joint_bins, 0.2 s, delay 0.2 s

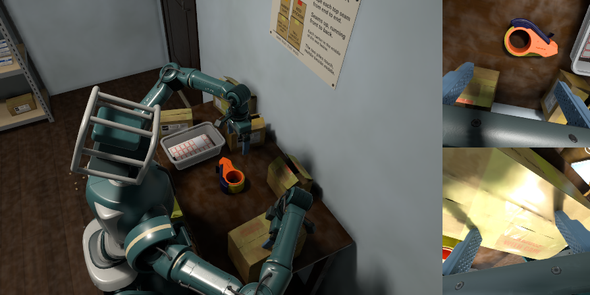R joints 113 60 -102 103 -59 97 -95, 392 -259 931, -24 20 -95, -65 -76 1, 100. L joints 121 22 -95 88 -62 98 -114, 441 65 1027, 0 0 -100, 0 100 0, 110. Torso joints 262. Base. Camera 43 -683 1895, 28 63 -73, 91 -42 -2

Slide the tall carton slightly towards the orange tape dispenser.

126 122 128 122 128 125 135 232 128 128 128 128 128 128 128 255 128 128 128 128
